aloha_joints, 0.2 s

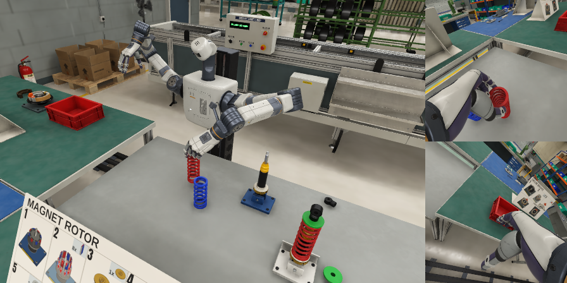R joints 39 113 21 120 -59 97 -144, 287 -349 319, 0 0 -100, 100 0 0, 96, tips 15 -12 123, 21 106 124, 4 106 125, -13 107 122, -28 104 102. L joints -24 119 28 98 143 -51 -2, 527 299 174, -15 -41 -90, -94 35 0, 30, tips 15 -15 124, 15 -77 125, 7 -43 66, -10 -40 59, -21 -40 54. Torso joints 457. Base. Camera 1175 848 783, -68 -48 -55, -60 80 4
[-0.412, 2.074, 0.482, 1.703, 2.498, -0.891, -0.036, 0.31, 0.015, -0.015, 0.124, 0.015, -0.077, 0.125, 0.007, -0.043, 0.066, -0.010, -0.040, 0.059, -0.021, -0.040, 0.054, 0.683, 1.965, 0.361, 2.099, -1.028, 1.688, -2.514, 1.00, 0.015, -0.012, 0.123, 0.021, 0.106, 0.124, 0.004, 0.106, 0.125, -0.013, 0.107, 0.122, -0.028, 0.104, 0.102, 0.457, 0.000, 0.000, 0.000]

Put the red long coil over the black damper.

[-0.325, 2.068, 0.499, 1.601, 2.523, -1.057, -0.042, 0.16, 0.016, -0.032, 0.122, 0.017, -0.059, 0.122, 0.007, -0.043, 0.064, -0.010, -0.040, 0.058, -0.021, -0.040, 0.052, 0.684, 1.965, 0.361, 2.099, -1.027, 1.689, -2.514, 1.00, 0.015, -0.012, 0.123, 0.021, 0.106, 0.124, 0.004, 0.106, 0.125, -0.013, 0.107, 0.122, -0.028, 0.104, 0.102, 0.456, 0.000, 0.000, 0.000]
